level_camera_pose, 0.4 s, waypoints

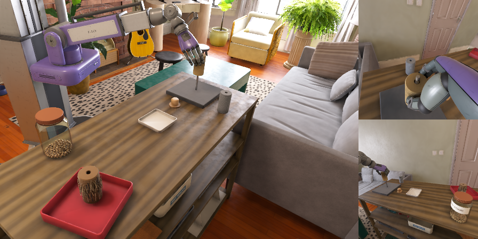R 122 394 1077, 49 87 10, 20 0 -98, 43, tips 16 16 122, 20 75 123, 4 74 123, -13 69 120, -28 70 108. Base. Camera 568, 4 56 83, 100 -7 0
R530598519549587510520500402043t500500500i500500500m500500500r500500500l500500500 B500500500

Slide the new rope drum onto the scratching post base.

R530615519549587510520500402029t500518496i500490499m500492498l500501500
